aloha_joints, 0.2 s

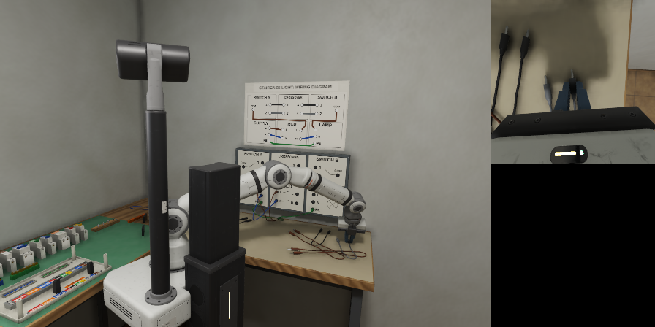R joints 128 63 52 27 55 -77, -344 -659 15, 18 -39 -91, -91 -42 0, 11. Torso joints 480. Base. Camera -730 605 556, 61 -78 -16, -79 -62 2
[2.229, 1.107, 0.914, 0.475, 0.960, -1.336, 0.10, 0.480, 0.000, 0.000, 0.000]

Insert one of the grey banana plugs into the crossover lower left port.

[2.229, 1.107, 0.914, 0.475, 0.960, -1.336, 0.00, 0.480, 0.000, 0.000, 0.000]
